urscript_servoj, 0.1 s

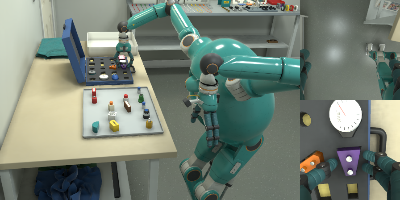R joints 68 121 -73 98 -67 66 3, 339 -602 41, -1 -1 -100, -99 17 1, 41, tips 0 -30 146, 12 29 147, -12 27 147. L joints 73 128 -39 120 -57 90 -67, 325 425 211, 1 0 -100, 0 -100 0, 126, tips 0 75 145, 12 -74 147, -12 -74 147. Torso joints 420. Base. Camera 812 1285 827, -29 -84 -46, -95 31 4
servoj([1.1792, 2.1118, -1.2729, 1.7078, -1.1609, 1.1442, 0.0492]) # right
rq_move(172) # right
set_thumb([0.000, -0.030, 0.146]) # right
set_index([0.012, 0.029, 0.147]) # right
set_middle([-0.012, 0.027, 0.147]) # right
servoj([1.2735, 2.2405, -0.6764, 2.0907, -0.9870, 1.5705, -1.1717]) # left
rq_move(0) # left
set_thumb([0.000, 0.075, 0.145]) # left
set_index([0.012, -0.074, 0.147]) # left
set_middle([-0.012, -0.074, 0.147]) # left
set_torso([0.420])
set_base([0.000, 0.000, 0.0000])

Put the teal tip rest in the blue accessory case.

servoj([1.1811, 2.1146, -1.2681, 1.7088, -1.1599, 1.1509, 0.0502]) # right
rq_move(171) # right
set_index([0.012, 0.029, 0.146]) # right
set_middle([-0.012, 0.028, 0.147]) # right
set_base([0.000, 0.000, 0.0001])
